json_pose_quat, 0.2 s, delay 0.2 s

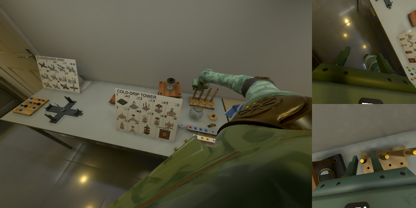R 421 -701 133, 32 -34 -89, -74 -67 -1, 37. L 335 394 501, 37 0 -93, -1 -100 0, 78. Base. Head -36 49. Camera 95 -46 691, 53 -39 -75, -59 -80 0
{"right": {"position": [0.421, -0.701, 0.133], "rotation": [0.092, 0.888, -0.393, 0.221], "gripper": 0.037}, "left": {"position": [0.335, 0.394, 0.501], "rotation": [0.000, -0.982, 0.008, -0.190], "gripper": 0.078}, "base": [0.000, 0.000, 0.000], "head": [-0.635, 0.852]}

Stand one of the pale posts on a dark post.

{"right": {"position": [0.420, -0.700, 0.133], "gripper": 0.000}, "left": {"position": [0.335, 0.393, 0.501]}}
